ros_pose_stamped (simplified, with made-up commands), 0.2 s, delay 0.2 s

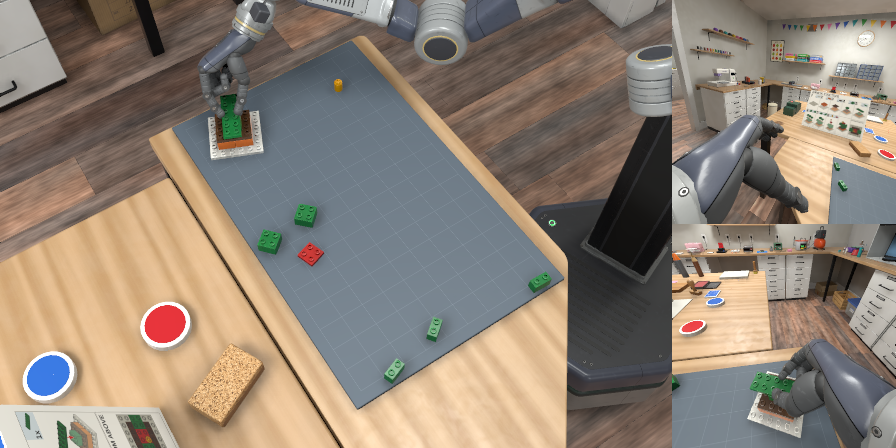R 515 -645 81, 40 42 -81, 71 -70 -2, 8, tips 15 30 124, 16 60 125, 7 45 63, -10 43 56, -22 41 51. L 427 105 286, 51 -57 -64, -85 -42 -30, 96, tips 15 12 123, 21 -106 124, 4 -106 125, -13 -107 122, -28 -104 102. Base. Camera 1055 89 1125, -39 -35 -85, -63 78 -4
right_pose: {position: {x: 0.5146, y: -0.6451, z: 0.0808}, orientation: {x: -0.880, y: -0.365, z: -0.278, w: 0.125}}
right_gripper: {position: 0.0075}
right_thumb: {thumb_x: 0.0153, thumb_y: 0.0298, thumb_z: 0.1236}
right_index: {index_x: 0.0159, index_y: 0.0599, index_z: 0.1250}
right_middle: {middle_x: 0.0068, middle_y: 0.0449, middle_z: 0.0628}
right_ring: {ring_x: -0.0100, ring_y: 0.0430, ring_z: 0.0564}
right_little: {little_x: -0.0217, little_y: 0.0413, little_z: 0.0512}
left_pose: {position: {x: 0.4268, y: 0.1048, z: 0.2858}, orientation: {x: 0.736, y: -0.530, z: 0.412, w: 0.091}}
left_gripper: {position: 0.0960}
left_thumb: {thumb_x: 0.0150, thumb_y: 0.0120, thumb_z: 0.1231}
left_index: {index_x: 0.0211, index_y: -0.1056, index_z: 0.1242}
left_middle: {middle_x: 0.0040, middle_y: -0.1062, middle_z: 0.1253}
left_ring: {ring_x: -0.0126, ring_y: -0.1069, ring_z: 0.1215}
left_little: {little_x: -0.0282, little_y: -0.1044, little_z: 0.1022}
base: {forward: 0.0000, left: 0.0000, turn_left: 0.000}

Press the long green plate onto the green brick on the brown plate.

right_pose: {position: {x: 0.5142, y: -0.6448, z: 0.0771}, orientation: {x: -0.880, y: -0.365, z: -0.278, w: 0.125}}
right_gripper: {position: 0.0000}
right_thumb: {thumb_x: 0.0164, thumb_y: 0.0388, thumb_z: 0.1215}
right_index: {index_x: 0.0177, index_y: 0.0501, index_z: 0.1217}
right_middle: {middle_x: 0.0067, middle_y: 0.0449, middle_z: 0.0640}
right_ring: {ring_x: -0.0100, ring_y: 0.0431, ring_z: 0.0565}
right_little: {little_x: -0.0213, little_y: 0.0413, little_z: 0.0513}
left_pose: {position: {x: 0.4270, y: 0.1046, z: 0.2857}, orientation: {x: 0.736, y: -0.530, z: 0.413, w: 0.091}}
base: {forward: -0.0001, left: 0.0001, turn_left: 0.000}
